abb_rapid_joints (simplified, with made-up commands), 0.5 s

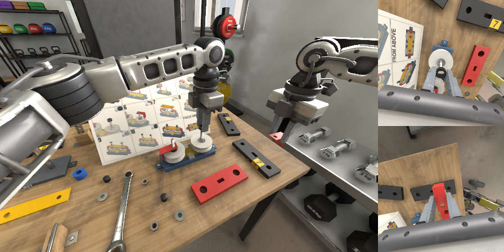R joints 111 56 -101 102 -77 94 -70, 438 -266 123, 0 0 -100, -91 -42 0, 25. L joints 99 -1 -85 62 95 -98 -2, 489 -46 122, 0 0 -100, -91 -42 0, 23. Torso joints 229. Base. Head 0 36. Camera 128 0 379, 81 0 -58, -1 -100 0
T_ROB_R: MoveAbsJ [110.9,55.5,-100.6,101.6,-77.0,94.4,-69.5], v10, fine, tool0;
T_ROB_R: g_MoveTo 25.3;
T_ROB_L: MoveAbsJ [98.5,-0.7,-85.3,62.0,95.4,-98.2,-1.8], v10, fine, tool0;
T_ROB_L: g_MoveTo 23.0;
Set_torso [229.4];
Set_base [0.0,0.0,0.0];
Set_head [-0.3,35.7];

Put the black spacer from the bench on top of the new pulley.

T_ROB_R: MoveAbsJ [111.0,55.5,-100.6,101.5,-77.0,94.5,-69.6], v10, fine, tool0;
T_ROB_R: g_MoveTo 0.8;
T_ROB_L: MoveAbsJ [94.6,0.1,-88.9,64.1,93.5,-93.0,-1.0], v100, fine, tool0;
T_ROB_L: g_MoveTo 0.0;
Set_base [-0.2,0.0,0.0];
Set_head [-0.2,35.6];
